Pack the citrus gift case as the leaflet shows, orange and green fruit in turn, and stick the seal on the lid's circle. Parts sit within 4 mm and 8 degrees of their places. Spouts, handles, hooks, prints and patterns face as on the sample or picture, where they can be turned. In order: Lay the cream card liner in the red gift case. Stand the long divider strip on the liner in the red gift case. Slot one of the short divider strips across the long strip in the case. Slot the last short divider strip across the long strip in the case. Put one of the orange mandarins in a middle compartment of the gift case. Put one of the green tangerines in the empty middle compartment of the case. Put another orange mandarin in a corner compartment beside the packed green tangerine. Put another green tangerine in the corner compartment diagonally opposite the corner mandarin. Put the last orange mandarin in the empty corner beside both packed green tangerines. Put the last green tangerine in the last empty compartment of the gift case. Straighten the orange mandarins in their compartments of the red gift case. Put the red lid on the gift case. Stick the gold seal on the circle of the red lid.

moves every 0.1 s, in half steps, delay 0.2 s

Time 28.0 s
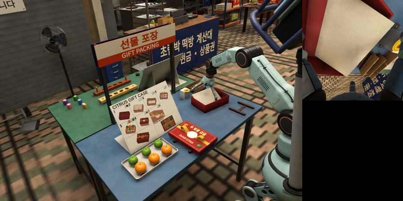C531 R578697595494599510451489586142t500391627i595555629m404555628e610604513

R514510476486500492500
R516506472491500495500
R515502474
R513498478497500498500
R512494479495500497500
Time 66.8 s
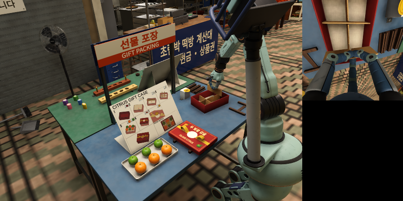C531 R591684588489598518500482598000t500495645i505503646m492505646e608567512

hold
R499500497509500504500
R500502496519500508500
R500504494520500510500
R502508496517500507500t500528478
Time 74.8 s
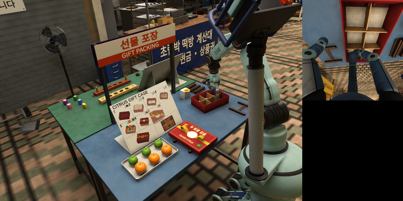C531 R589682573512599507498493600047t500426647i509505647m510494627e600570500

hold
R490500487499494502500t500498500
R477500473498486504500t500497500
R461500454500474504500
R447502439501466507500t500498500
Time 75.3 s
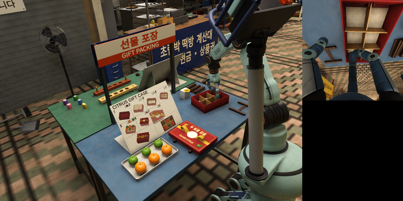C531 R587682571511599507494493600048t500425647i509505647m510494627e600569498

R437500427501460509500
R431500422501458509500
R428502418501456507500
R428502418501454507500
R430500419500456506500
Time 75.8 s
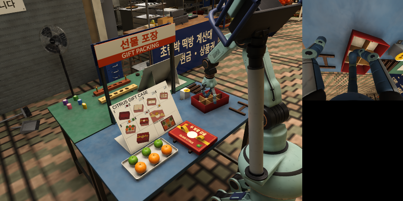C531 R569682551500599512457490590050t500422646i509505647m510494627e599563485

R430502419500456504500
R430502419503456503500
R426502418501454503500
R426500418499454502500
R428502418500456500500
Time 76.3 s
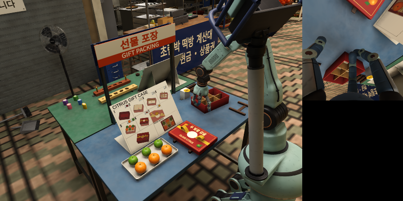C531 R550683528492599512424486564050t500422646i509505647m510494627e599561477

R428502418500456500500
R428502418499456497500
R426502418498456495500
R427502420496456494500
R427502420492456492500
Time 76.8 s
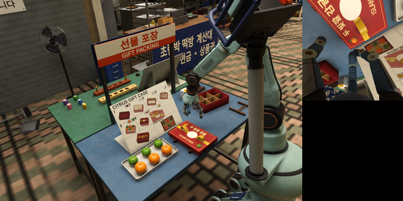C531 R532683508490599509406488531050t500422646i509505647m510494627e593561474

R425502419490454492500
R425502419489454491500
R427502420487456488500
R427502420487456490500
R425504419486456492500
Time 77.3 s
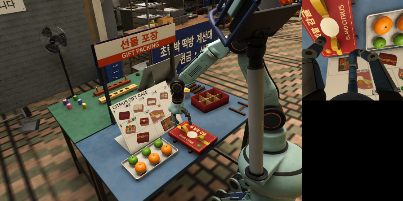C531 R510683483498600498401498485050t500422646i509505647m510494627e579567473

R430506424486458492500
R436512428485460494500
R451528445486470497500
R470544468492482499500
R485544485496492500500
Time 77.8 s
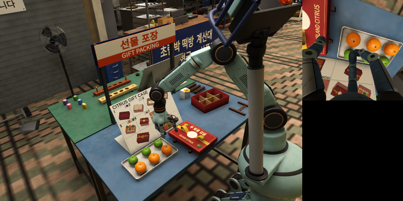C531 R493686463508599487414501450050t500422646i509505647m510494627e561578469

R493534495498496499500
R500516500
hold
hold
hold
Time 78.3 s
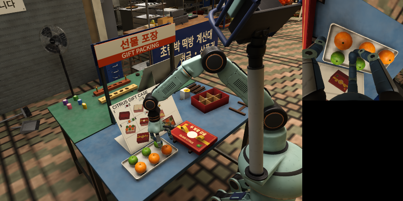C531 R491693461510598485416500446050t500422646i508505647m510494627e556582469

hold
R501512498
R502524496
R502532496
R503534497
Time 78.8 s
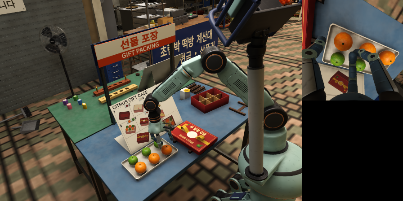C531 R491696461510598485416500446050t500422646i508505647m510494627e555583469

R503532499
R504528502
R505520504
R508512506
hold
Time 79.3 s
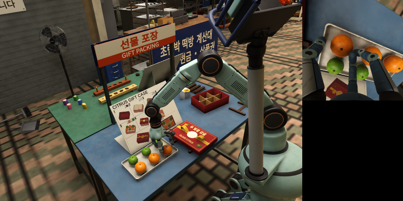C531 R492704461510598485416500446050t500422646i508505647m510494627e552586469

hold
R500500500
hold
Rt500506501
Rt500512503
Rt500512503
Rt500512502
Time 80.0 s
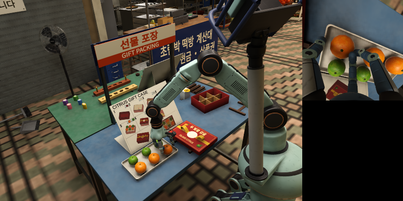C531 R493705461510598485416500446048t500425647i508505647m510494627e552586469

Rt500512502i501500500
Rt500512501
Rt500513501i500497500
Rt500513501i499494499
Rt500513500i497492498m500499500
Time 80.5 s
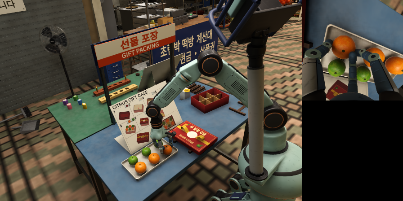C531 R493704461510598485416500446040t500440650i510508648m510495627e552586469

Rt500514500i496491496m500498500
Rm499497500
hold
hold
R500482500m499499501
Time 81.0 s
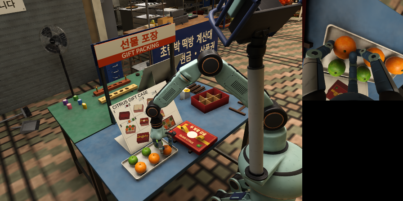C531 R493704461510598485416500446039t500443650i510508648m511495626e552586469

R500460500
R499432502m498499502
R505414509501500503500m497499502
R523420533504496506500i498493497m496498502
R544442561510492508500m496498503
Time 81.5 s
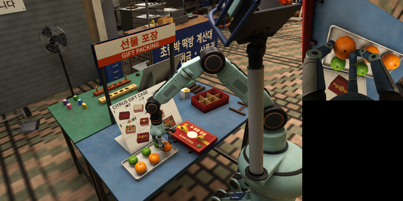C531 R493691462509599486416499446038t500443650i510509648m511495626e559580469

R554468579513490512500
R559488587513490512500
R560496590513490512500
R562496591514490512500
R561496588515490511500
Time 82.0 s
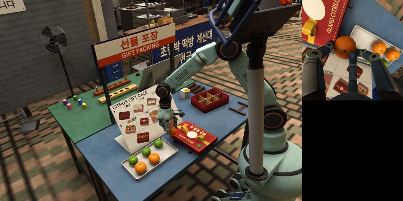C531 R507683483498600496421496439038t500443650i510509647m511495626e576568473

R562498591515490511500
R560498590514490508500
R560498590513490505500
R560498590509488504500
R560498590506488500500
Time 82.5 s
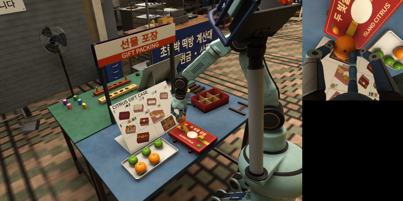C531 R524682508488599507428496431039t500443650i510509647m511495626e590563476

R561498592505490498500
R560498592503490497500
R560498592502490494500
R560498592499490493500
R560498592496490490500
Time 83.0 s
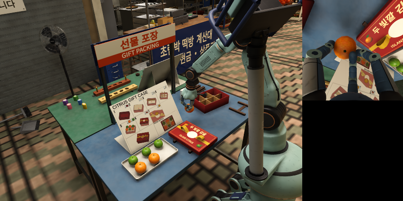C531 R540682533488599509436499423039t500443650i510509647m511495626e594563481

R561498594495490487500
R559498593493490486500
R560498592489488485500
R558498591489488485500
R558500591489490485500
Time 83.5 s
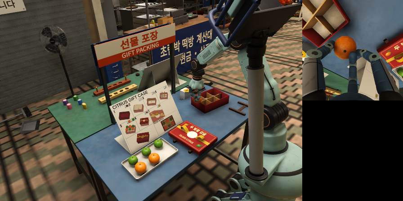C531 R557681558498600500444499417039t500443650i510509647m511495626e593570496

R560500592489490485500
R559502589489490485500
R548512574490492487500
R535522556493494491500
R521526533496496494500
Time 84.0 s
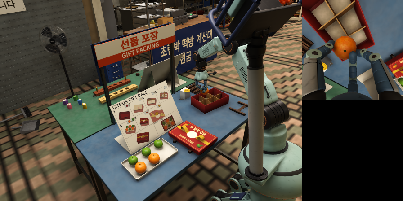C531 R571681580510599490452496413039t500443650i510509647m511495626e592584515

R508526512499498497500
R501516503
hold
hold
hold
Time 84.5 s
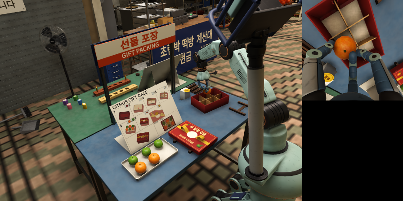C531 R575687586514598487454495411039t500443650i510509647m511495626e592590520

hold
R499508497503494499500
R500518496503486499500
R500528496503486499500
R499534497503488499500
R498536499
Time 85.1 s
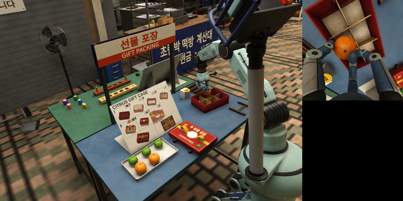C531 R575691586515598490461497408039t500443650i510509647m511495626e591589520

R500534500500496500500
R500528500
R500522500
R500512500
hold
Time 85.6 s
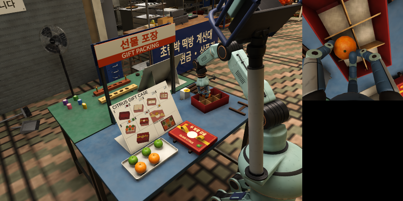C531 R575699586516598491464497407039t500443650i510509647m511495626e590593522

hold
Rt500489498i502497499m499499500
Ri504496499m499499501
Rt500489498i505496499m498499501
Rt500489498i502499500m500500501
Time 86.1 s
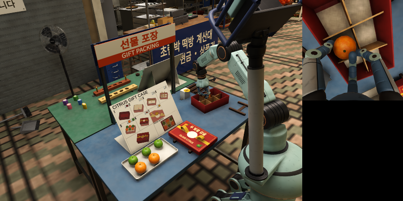C531 R575700586516598491464497407044t500435649i513506646m510494627e590593522

R500500500t500489497i499501500m500501500
Rt500489497
Rt500491497i497503501
Rt500494498i496504501
Ri497505501
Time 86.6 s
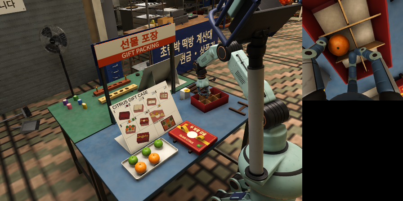C531 R575700585516598491464497407051t500423646i511505646m510494627e590593522

Ri499506501
Ri503505502
Ri506503502
Ri507500502
R500498500i508498502
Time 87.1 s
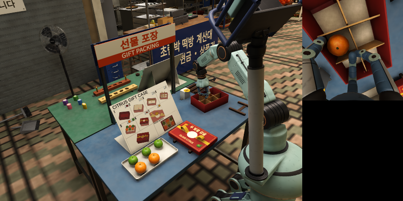C531 R575700586516598491464497407051t500423646i508508646m510494627e590593522

R500480500i508498502
R500458500t500497500i508499502
R500432500t500497499i501501500
R499418497500502500500t500498499i497501499
R487418484503512503500i495501499
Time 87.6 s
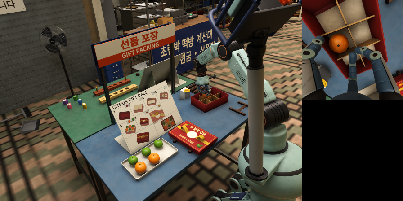C531 R575688586516598491464498407057t500418645i516506648m510494627e591589519

R472430467508522506500
R457458448512534507500t500499500
R446490437513544510500
R439504432514548514500
R438506429515548517500
